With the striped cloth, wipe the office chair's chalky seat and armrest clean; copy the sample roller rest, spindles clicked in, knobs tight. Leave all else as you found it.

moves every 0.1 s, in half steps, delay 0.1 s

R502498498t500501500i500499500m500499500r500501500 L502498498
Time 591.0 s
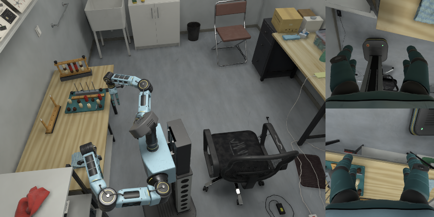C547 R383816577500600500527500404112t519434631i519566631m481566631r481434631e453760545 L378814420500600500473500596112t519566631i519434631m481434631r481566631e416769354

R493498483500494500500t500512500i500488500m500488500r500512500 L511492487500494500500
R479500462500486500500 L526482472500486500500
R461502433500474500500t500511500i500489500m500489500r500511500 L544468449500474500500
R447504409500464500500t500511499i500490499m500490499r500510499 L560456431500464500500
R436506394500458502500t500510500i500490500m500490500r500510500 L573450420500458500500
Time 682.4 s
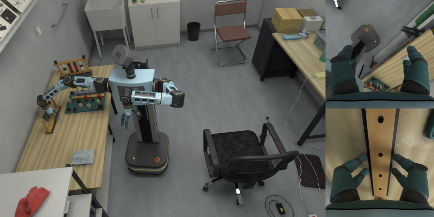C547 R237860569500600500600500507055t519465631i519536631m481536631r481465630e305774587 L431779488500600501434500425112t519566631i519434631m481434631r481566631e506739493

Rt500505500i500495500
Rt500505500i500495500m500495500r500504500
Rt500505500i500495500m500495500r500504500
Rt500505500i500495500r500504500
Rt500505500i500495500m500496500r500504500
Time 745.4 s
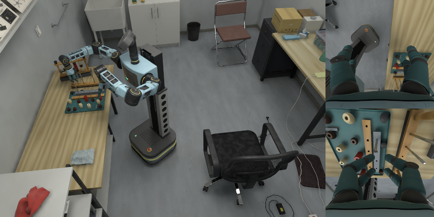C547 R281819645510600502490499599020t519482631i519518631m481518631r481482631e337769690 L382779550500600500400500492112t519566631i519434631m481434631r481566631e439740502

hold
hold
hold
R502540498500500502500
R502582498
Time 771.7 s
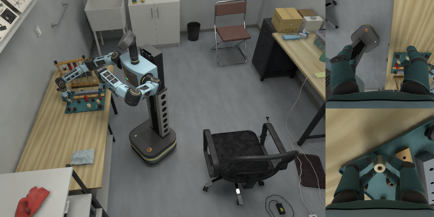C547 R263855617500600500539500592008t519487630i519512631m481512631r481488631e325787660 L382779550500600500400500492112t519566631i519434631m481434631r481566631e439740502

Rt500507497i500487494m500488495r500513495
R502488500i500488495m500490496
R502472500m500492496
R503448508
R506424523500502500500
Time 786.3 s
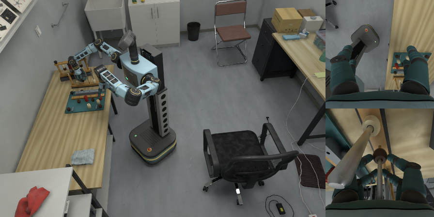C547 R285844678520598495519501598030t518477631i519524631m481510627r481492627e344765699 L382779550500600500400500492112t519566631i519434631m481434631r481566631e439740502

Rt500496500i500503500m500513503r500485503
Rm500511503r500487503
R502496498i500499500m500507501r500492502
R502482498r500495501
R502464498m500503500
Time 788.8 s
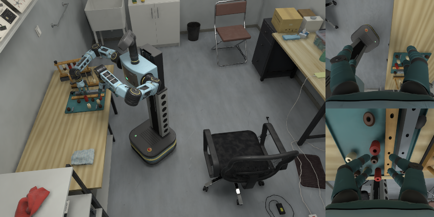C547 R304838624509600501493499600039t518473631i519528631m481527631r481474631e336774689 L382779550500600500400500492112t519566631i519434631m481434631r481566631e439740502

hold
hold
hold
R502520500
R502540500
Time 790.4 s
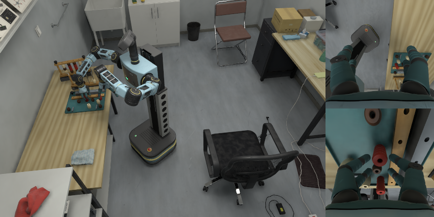C547 R304851623508600501492500600029t518479631i519524631m481521631r481476631e335777688 L382779550500600500400500492112t519566631i519434631m481434631r481566631e439740502

Ri500501500m500496500r500504500
Rr500504500
Rr500504501
Rt500502500i500496500r500501500
Rt500506498i500491498m500494498r500505498
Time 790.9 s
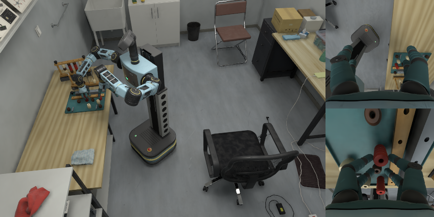C547 R304851623508600501492500600030t518479631i519525631m481518631r481481631e335777688 L382779550500600500400500492112t519566631i519434631m481434631r481566631e439740502

Rt500509497i500486496m500490496r500510496
Rt500509497i500486496m500490496r500510496
R502490500t500509497i500486496m500492497r500508497
R502474500i500486496m500496499r500504499
R500450506
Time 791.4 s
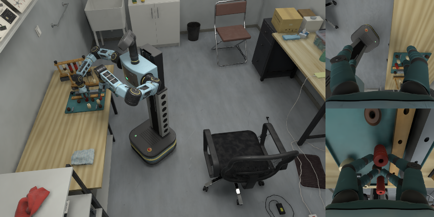C547 R304850623508600501492500600026t518481630i519523631m481507627r481491627e336777688 L382779550500600500400500492112t519566631i519434631m481434631r481566631e439740502

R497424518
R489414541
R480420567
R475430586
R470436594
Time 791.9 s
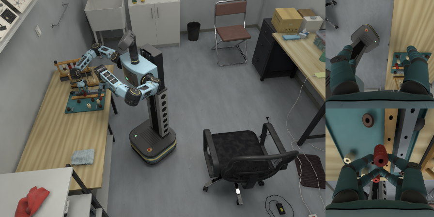C547 R302835631508600500492500600026t518481630i519523631m481507627r481491627e341768695 L382779550500600500400500492112t519566631i519434631m481434631r481566631e439740502

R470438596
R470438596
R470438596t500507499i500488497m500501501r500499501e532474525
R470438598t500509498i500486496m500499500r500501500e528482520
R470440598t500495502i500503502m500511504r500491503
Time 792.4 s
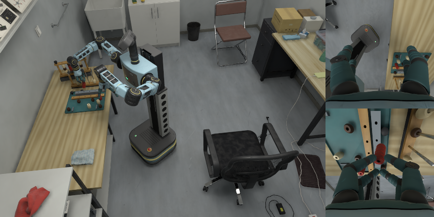C547 R294821652508600500492501600009t518488629i519513628m481507627r481491628e349760702 L382779550500600500400500492112t519566631i519434631m481434631r481566631e439740502

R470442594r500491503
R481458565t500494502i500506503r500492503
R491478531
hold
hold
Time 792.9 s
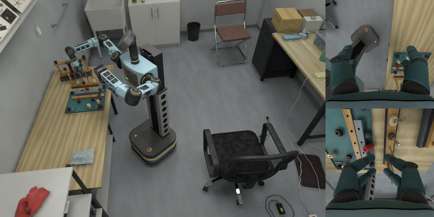C547 R289812667508600500492501600018t518483631i519517631m481517631r481483631e352758704 L382779550500600500400500492112t519566631i519434631m481434631r481566631e439740502

R504502494502492498500t500497500i500503500m500503500r500497500
R507504491504482496500t500490500i500510500m500510500r500490500
R507508485508470495500t500491500
R508512479511462493500
R510514477513458491500
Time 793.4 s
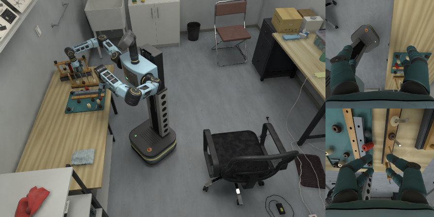C547 R290813665511599505480497598035t518474631i519525631m481525631r481475631e349759702 L382779550500600500400500492112t519566631i519434631m481434631r481566631e439740502

R510514477513458491500
R510514477513456491500
R510514477513456491500
R510514477513456491500
R510514477513458489500
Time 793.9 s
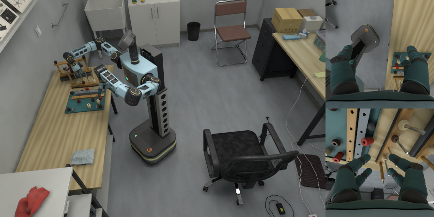C547 R292817661514597519448491585038t518473631i519527631m481527631r481473631e343764698 L382779550500600500400500492112t519566631i519434631m481434631r481566631e439740502

R510514475511458489500
R510514475511458491500
R512514477513456491500
R512514477513456491500
R512514477513456491500
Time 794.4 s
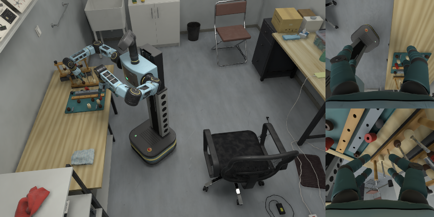C547 R293820656513594532423489563038t518473631i519527631m481527631r481473631e339769693 L382779550500600500400500492112t519566631i519434631m481434631r481566631e439740502

R510516477513458491500
R512516477513458491500
R512514477511458491500
R512514477511456491500
R512514477513456491500
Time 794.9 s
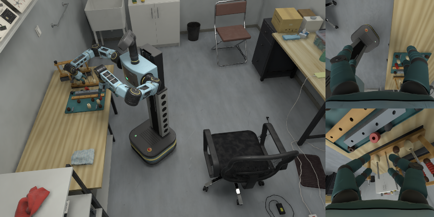C547 R295824651507590544406491533038t518473631i519527631m481527631r481473631e335773689 L382779550500600500400500492112t519566631i519434631m481434631r481566631e439740502

R510516481513458491500e486510479
R509518483513458491500e488506481
R509528487511462491500e491508485
R509542493509468493500e495512490
R508552503504480496500
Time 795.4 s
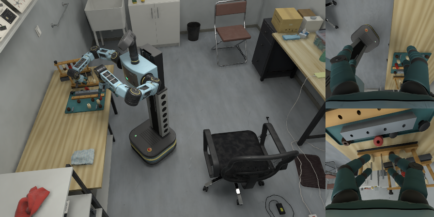C547 R296829647497585553400496501038t518473631i519527631m481527631r481473631e333776685 L382779550500600500400500492112t519566631i519434631m481434631r481566631e439740502

R503554512502490498500
R503538512
R501518508
hold
hold
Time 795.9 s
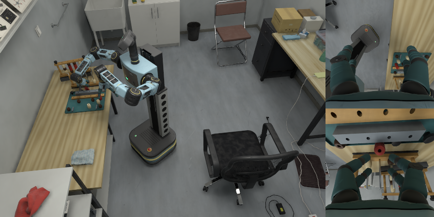C547 R296837649495584554400498494038t518473631i519527631m481527631r481473631e334777686 L382779550500600500400500492112t519566631i519434631m481434631r481566631e439740502

hold
R501516510
R500534520
R500544526
R500544526500500500500
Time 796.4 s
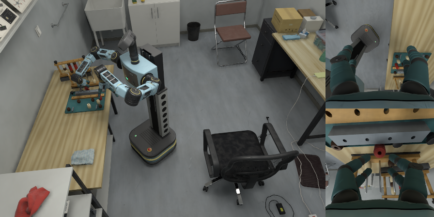C547 R296842651495584554400498495038t518473631i519527631m481527631r481473631e335777687 L382779550500600500400500492112t519566631i519434631m481434631r481566631e439740502

R502534520
R503522512
R503510506500500500500
hold
R502500500
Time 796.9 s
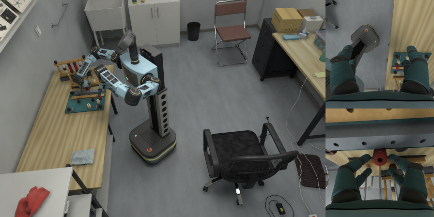C547 R296848654496584555400498495038t518473631i519527631m481527631r481473631e335777687 L382779550500600500400500492112t519566631i519434631m481434631r481566631e439740502

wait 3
Rt500505500i500495500m500495500r500505500
hold
Rt500505500m500495500r500505500
Rt500505500i500495500m500495500r500505500
Rt500505500m500495500r500505500
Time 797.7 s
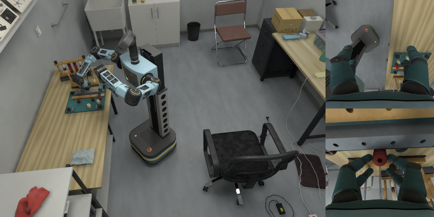C547 R296848654496584554400498495029t518478631i519523631m481523631r481477631e335777687 L382779550500600500400500492112t519566631i519434631m481434631r481566631e439740502

Rt500501500i500499500m500499500r500501500
Rt500503498i500493498m500495498r500505498
Rt500506497i500488496m500491497r500509497
Rt500508497i500486495m500489496r500511496
Ri500487496
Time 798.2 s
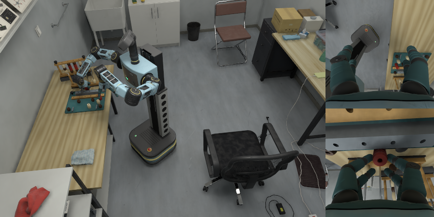C547 R296848654496584554400498495025t518480630i519521631m481515629r481485629e335777687 L382779550500600500400500492112t519566631i519434631m481434631r481566631e439740502

Rt500509498i500486496m500495498r500505498
hold
Rm500499500r500501500
hold
R502496500
R502486500
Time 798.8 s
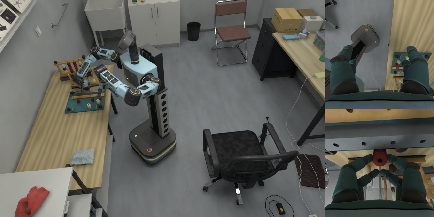C547 R296848654496584554400498495025t518480631i519521631m481508627r481492627e335777687 L382779550500600500400500492112t519566631i519434631m481434631r481566631e439740502

R502474500500502500500
R502460502496506502500
R502450504490512503500
R500444506482520505500
R499440508476528504500
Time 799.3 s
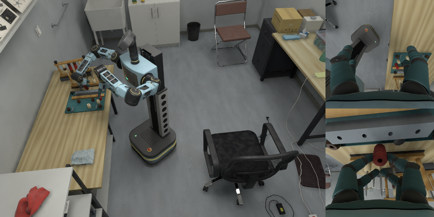C547 R296839655498587550400497501025t518480631i519521631m481508627r481492627e337773690 L382779550500600500400500492112t519566631i519434631m481434631r481566631e439740502

R499440510471530506500
R499440512471532506500
R497438512469532506500
R499438510469532506500
R499440510469532506500
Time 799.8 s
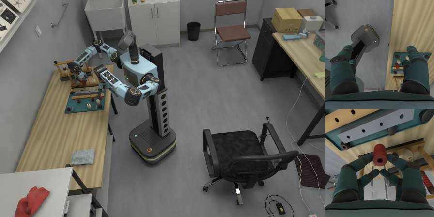C547 R295826657503596529403496526025t518480631i519521631m481508627r481492627e343765698 L382779550500600500400500492112t519566631i519434631m481434631r481566631e439740502

R499440512471532506500
R497444516474532504500
R497446518476534504500
R497456518484538503500
R495462518492540503500e509500507
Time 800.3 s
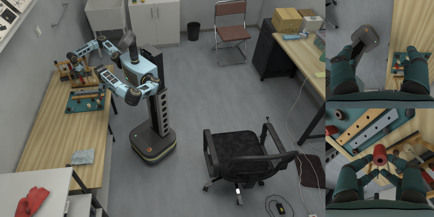C547 R294815659505599509413500550025t518480631i519521631m481508627r481492627e351759703 L382779550500600500400500492112t519566631i519434631m481434631r481566631e439740502

R492468519498542502500
R494470522500544500500
R494474526500544500500
R492476527500544500500
R492480527500544500500
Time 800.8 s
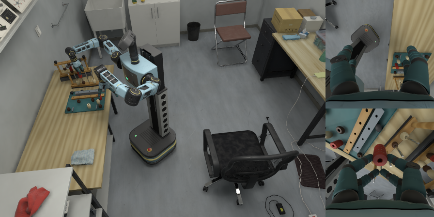C547 R292809664507600505435500576025t518480631i519521631m481508627r481492627e352759704 L382779550500600500400500492112t519566631i519434631m481434631r481566631e439740502

R492482529500542500500
R489486531500542500500
R487490535500544502500
R487494537502544502500
R487498537502544500500
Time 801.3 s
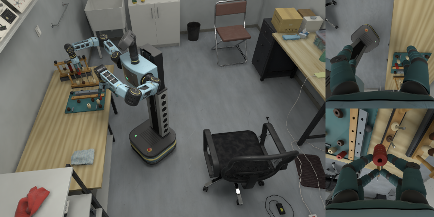C547 R289806671508600503463500593025t518480631i519521631m481508627r481492627e353758704 L382779550500600500400500492112t519566631i519434631m481434631r481566631e439740502

R487500539502542500500
R487504537500540500500
R492512529500532502500
R496520520500522502500
R499516510
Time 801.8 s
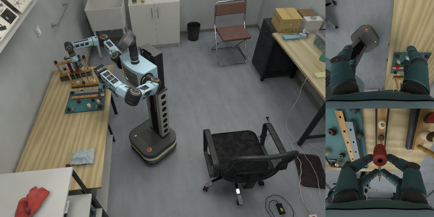C547 R286808679509600500490500600025t518480631i519521631m481508627r481492627e353758705 L382779550500600500400500492112t519566631i519434631m481434631r481566631e439740502

hold
hold
hold
R504504498
R504510500
R502514500
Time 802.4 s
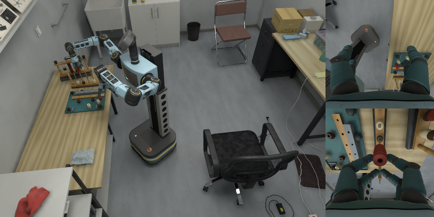C547 R285810679508600500492500600025t518480631i519521631m481508627r481492627e353758705 L382779550500600500400500492112t519566631i519434631m481434631r481566631e439740502

R502518500
R502532498
R504548498
R504566500
R502576500
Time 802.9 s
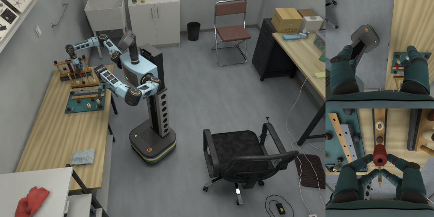C547 R285818679508600501492500600024t518480631i519521631m481508627r481492627e353758704 L382779550500600500400500492112t519566631i519434631m481434631r481566631e439740502

R502582500
R502582498
R504570498
R504552498
R504528500
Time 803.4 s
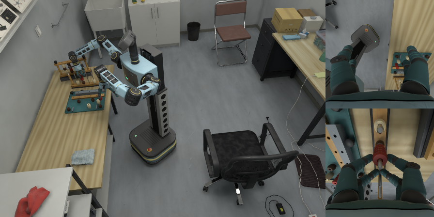C547 R285835679509600501492500600024t518480631i519521631m481508627r481492627e350760703 L382779550500600500400500492112t519566631i519434631m481434631r481566631e439740502

hold
hold
R502498500
hold
Rt500506498i500489496
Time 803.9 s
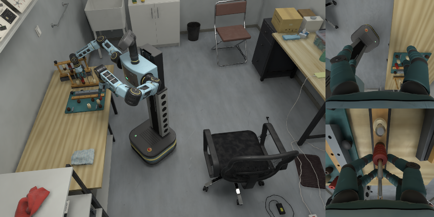C547 R285838679508600501492500600024t518480631i519521631m481508627r481492627e350760703 L382779550500600500400500492112t519566631i519434631m481434631r481566631e439740502

Rt500502500i500496499
Rt500499500i500501500m500501500r500499500
Rt500497500i500503500m500503500r500497500
Rt500495500i500505500m500506501r500494501
Rt500493500i500507500m500513503r500487503
Rt500496500i500503500m500513503r500487503
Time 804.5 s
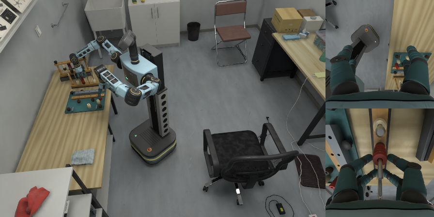C547 R285838679508600500492500600033t518476631i519525631m481512628r481488627e350760703 L382779550500600500400500492112t519566631i519434631m481434631r481566631e439740502

Rt500499500m500511503r500489503
R502496500i500499500m500507502r500493502
R502482500m500505501r500495501
R504462500e506500504
R504432498e509498507
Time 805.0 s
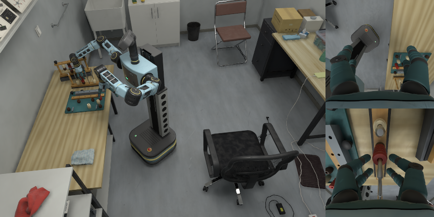C547 R285836679508600500492500600037t518474631i519527631m481525631r481475631e351760703 L382779550500600500400500492112t519566631i519434631m481434631r481566631e439740502

R506408497e509496507
R516402479500504498500
R529412460500510496500
R548452434500518496500
R559492415498522496500
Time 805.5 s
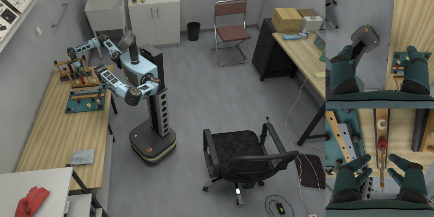C547 R288818675509600500495500600037t518474631i519527631m481526631r481474631e354758705 L382779550500600500400500492112t519566631i519434631m481434631r481566631e439740502

R568520403498524494500
R570530399498526494500
R573534398498526494500
R573536398497526494500
R573536396497524494500
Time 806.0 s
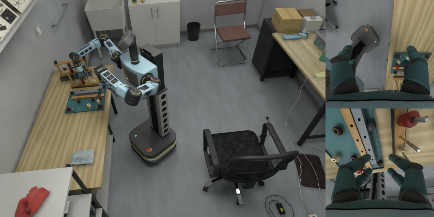C547 R304824651512599498516500599037t518474631i519527631m481526631r481474631e353758704 L382779550500600500400500492112t519566631i519434631m481434631r481566631e439740502

R573534396497524494500
R573534398496526496500
R573534398496526496500
R573534398496526496500
R573534398497526494500
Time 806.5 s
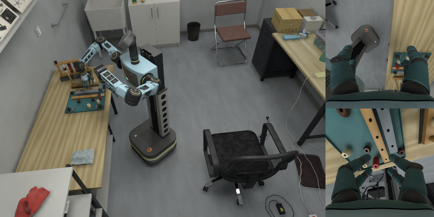C547 R319831629514599494534501594037t518474631i519527631m481526631r481474631e345764699 L382779550500600500400500492112t519566631i519434631m481434631r481566631e439740502

R571534397498526494500
R570534399498524496500
R570534399498524496500e451552438
R570532401496524496500e457552436
R561526417496520496500e465544439
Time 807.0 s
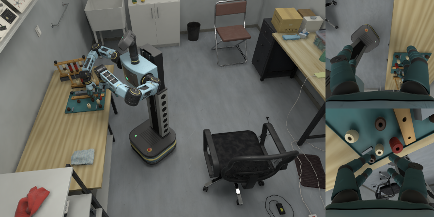C547 R334839606516598490552500586037t518474631i519527631m481526631r481474631e334775687 L382779550500600500400500492112t519566631i519434631m481434631r481566631e439740502

R547520436498516498500
R529510462498510498500
R515504483
hold
hold
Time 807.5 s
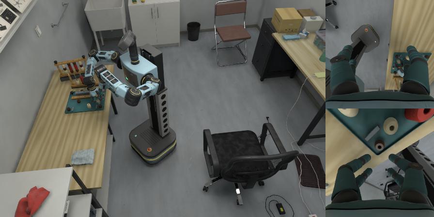C547 R340842598517598488558499582037t518474631i519527631m481526631r481474631e331780680 L382779550500600500400500492112t519566631i519434631m481434631r481566631e439740502

hold
hold
hold
R500500500
hold
hold
